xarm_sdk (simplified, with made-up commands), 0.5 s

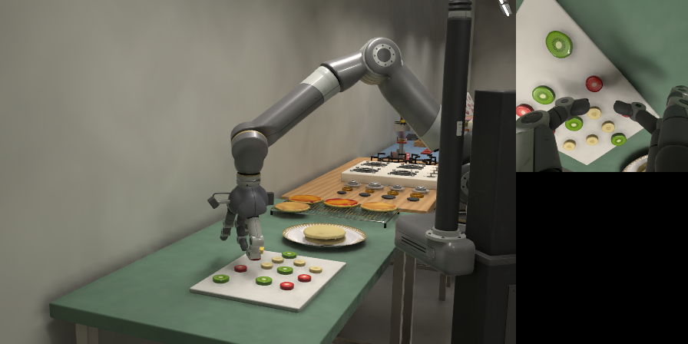R 178 565 52, 4 0 -100, 100 2 4, 37, tips 0 -31 158, 30 119 162, 0 29 160, -30 125 157. Base. Camera -1220 970 510, 94 -29 -17, -29 -96 1
arm.set_servo_cartesian([178.1, 564.7, 52.4, 177.4, 0.3, 90.9])
arm.set_gripper_position(206)
arm.move_thumb(0.0, -31.3, 157.6)
arm.move_index(30.3, 118.7, 162.2)
arm.move_middle(0.0, 28.9, 160.1)
arm.move_ring(-30.3, 124.8, 156.9)
base.move(0.0, 0.0, 0.0)

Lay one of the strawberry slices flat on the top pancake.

arm.set_servo_cartesian([164.1, 588.3, 41.3, 179.0, -0.3, 94.4])
arm.set_gripper_position(209)
arm.move_thumb(0.0, -31.6, 157.7)
arm.move_index(30.3, 124.2, 156.6)
arm.move_middle(0.0, 29.3, 159.5)
arm.move_ring(-30.3, 125.1, 157.1)
